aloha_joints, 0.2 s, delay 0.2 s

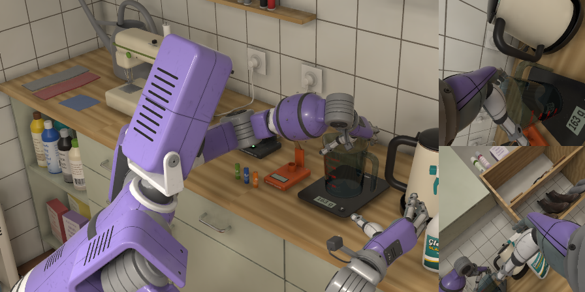R joints 70 32 -12 113 -96 43 -127, 555 -63 288, 1 100 -6, 95 1 30, 96, tips 15 -12 123, 21 106 124, 4 106 125, -13 107 122. L joints 108 54 -56 93 32 -112 28, 561 426 148, -29 48 -83, -90 -43 6, 96, tips 14 30 112, 21 -122 113, 4 -122 115, -12 -119 114. Torso joints 337. Camera 288 -1173 1060, -3 87 -48, 100 1 -6
[1.893, 0.937, -0.977, 1.626, 0.567, -1.963, 0.492, 1.00, 0.014, 0.030, 0.112, 0.021, -0.122, 0.113, 0.004, -0.122, 0.115, -0.012, -0.119, 0.114, 1.229, 0.560, -0.211, 1.967, -1.683, 0.757, -2.225, 1.00, 0.015, -0.012, 0.123, 0.021, 0.106, 0.124, 0.004, 0.106, 0.125, -0.013, 0.107, 0.122, 0.337]

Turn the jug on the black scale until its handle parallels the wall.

[1.943, 0.915, -0.982, 1.608, 0.572, -1.995, 0.470, 1.00, 0.015, 0.031, 0.112, 0.021, -0.123, 0.113, 0.004, -0.124, 0.114, -0.012, -0.125, 0.110, 1.226, 0.560, -0.211, 1.967, -1.682, 0.756, -2.228, 1.00, 0.015, -0.012, 0.123, 0.021, 0.106, 0.124, 0.004, 0.106, 0.125, -0.013, 0.107, 0.122, 0.338]
